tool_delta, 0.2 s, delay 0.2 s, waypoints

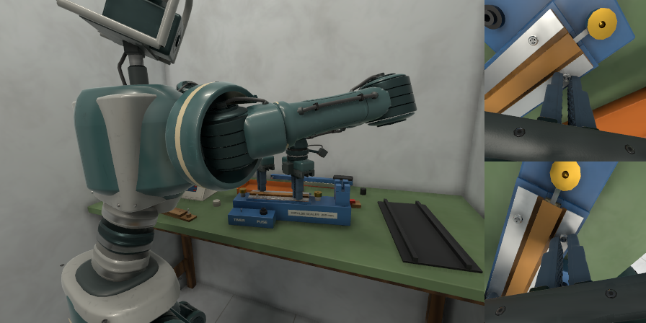R 162 298 751, 0 100 0, 39 0 -92, 8. L 54 298 845, -1 100 0, -39 0 92, 8. Base. Camera 391, -1 23 97, 100 6 0

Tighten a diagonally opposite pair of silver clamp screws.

R501504500500500425504 L500503500500499425504 B500500500
